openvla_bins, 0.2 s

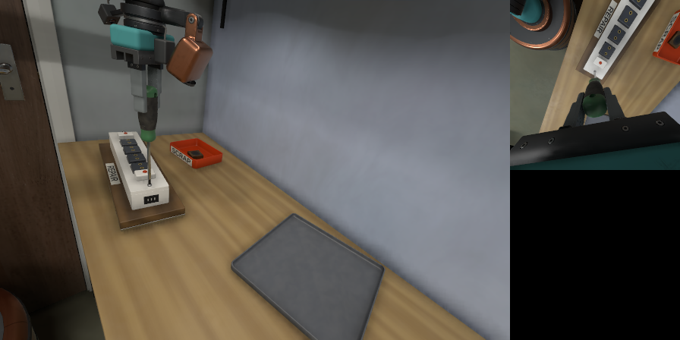R -204 -127 436, -19 87 46, 18 -43 89, 33. Camera 389, 19 -87 -45

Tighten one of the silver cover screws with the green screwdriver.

128 128 128 115 186 158 55
